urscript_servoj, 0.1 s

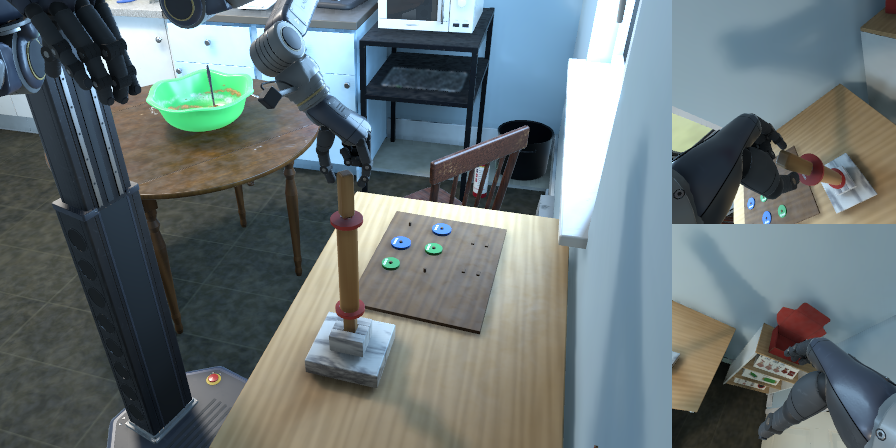R joints 53 100 -32 79 71 -115 18, 486 -340 719, 0 0 -100, 100 0 0, 96, tips 15 -12 123, 21 106 124, 4 106 125, -13 107 122, -28 104 102. L joints 17 106 -107 91 68 -72 95, 549 45 420, 0 -1 -100, -97 -23 0, 23, tips 15 -20 124, 15 -73 125, 6 -43 74, -10 -40 66, -21 -39 59. Torso joints 832. Base. Camera 1034 -708 933, -46 69 -56, 84 54 -4
servoj([0.9326, 1.7529, -0.5499, 1.3830, 1.2417, -2.0094, 0.3150]) # right
rq_move(0) # right
set_thumb([0.015, -0.012, 0.123]) # right
set_index([0.021, 0.106, 0.124]) # right
set_middle([0.004, 0.106, 0.125]) # right
set_ring([-0.013, 0.107, 0.122]) # right
set_little([-0.028, 0.104, 0.102]) # right
servoj([0.2885, 1.8493, -1.8716, 1.5866, 1.1796, -1.2585, 1.6609]) # left
rq_move(195) # left
set_thumb([0.015, -0.020, 0.124]) # left
set_index([0.015, -0.073, 0.125]) # left
set_middle([0.006, -0.043, 0.074]) # left
set_ring([-0.010, -0.040, 0.066]) # left
set_little([-0.021, -0.039, 0.059]) # left
set_torso([0.832])
set_base([0.000, 0.000, 0.0000])

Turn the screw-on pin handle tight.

servoj([0.1040, 1.8198, -1.8956, 1.3931, 1.2856, -1.5613, 2.0064]) # left
set_thumb([0.015, -0.021, 0.124]) # left
set_little([-0.021, -0.039, 0.060]) # left
set_base([0.000, 0.000, -0.0002])
